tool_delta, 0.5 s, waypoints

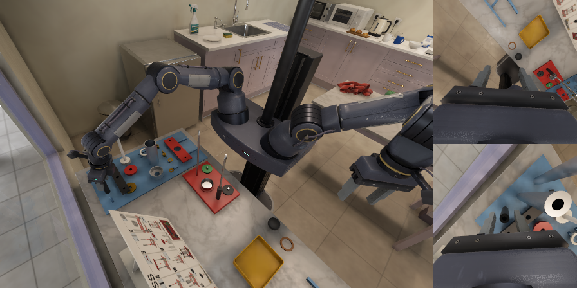R -392 694 448, -21 98 -1, -5 0 100, 41. L 391 397 254, 0 100 0, -99 0 12, 63. Base. Camera 762, 7 70 72, 100 -9 0

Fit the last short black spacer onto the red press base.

R499499500500500500473 L500500500 B500500500
